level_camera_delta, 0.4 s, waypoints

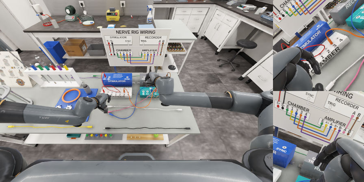R 73 472 441, -29 92 26, 11 -24 96, 27, tips 16 25 123, 25 68 124, 6 69 125, -13 40 67. L -203 569 329, 2 100 8, -13 8 -99, 9, tips 18 -29 108, 26 -64 109, 6 -44 75, -13 -40 66. Base. Head 0 52. Camera 663, 0 79 62, 100 0 0

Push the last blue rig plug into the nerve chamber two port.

R389487405505488527501t500500500i501500500m500500500r500500500 L510537475506526499501t500500500i499499499m500500500r500500500 B500500500
